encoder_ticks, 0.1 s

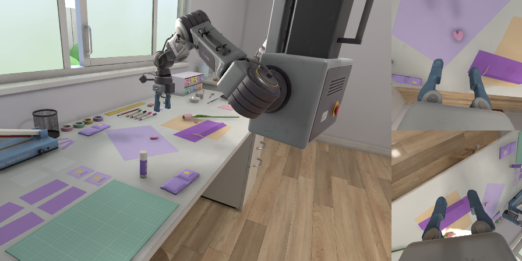R joints 158 2 -22 132 -41 -37 -8, 282 -186 163, -10 50 -86, -10 86 51, 40. L joints 123 -6 34 65 45 -54 -6, 482 85 145, -2 0 -100, 14 -99 0, 50. Torso joints 456. Base. Camera -219 739 421, 58 -73 -36, -76 -65 9
3840,2073,1795,3553,1586,1630,1959,40,3450,1980,2436,2788,2562,1434,1979,50,456,0,0,2048

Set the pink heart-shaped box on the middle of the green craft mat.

3711,2139,1832,3606,1554,1737,1852,40,3327,1953,2386,2686,2513,1465,1975,50,456,0,0,2048
